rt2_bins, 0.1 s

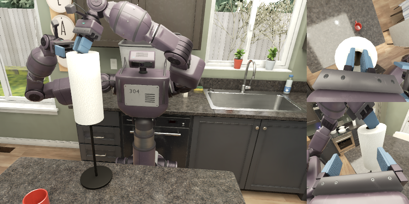R 366 -264 1496, 52 85 -11, 86 -52 1, 94. L 500 -171 1524, 45 -28 -85, -52 -85 0, 18. Camera 1225 151 1636, -92 -7 -39, -8 100 2

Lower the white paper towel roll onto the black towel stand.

0 128 128 128 128 128 128 0 128 128 112 128 128 128 195
